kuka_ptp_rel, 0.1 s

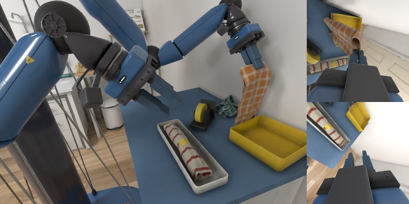R joints -33 -10 141 -7 -85 -68, 426 -19 257, 66 29 -70, 72 4 69, 29. L joints 19 29 94 35 -105 36, 632 279 260, 39 -45 -80, 53 -61 59, 8. Torso joints 712. Base. Camera 500 -292 397, -34 84 -42, 94 33 -10

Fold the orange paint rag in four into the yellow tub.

L: PTP_REL {A1 -0.48, A2 0.33, A3 -0.76, A4 -0.23, A5 0.59, A6 0.10}
L: GRIP(5.0)
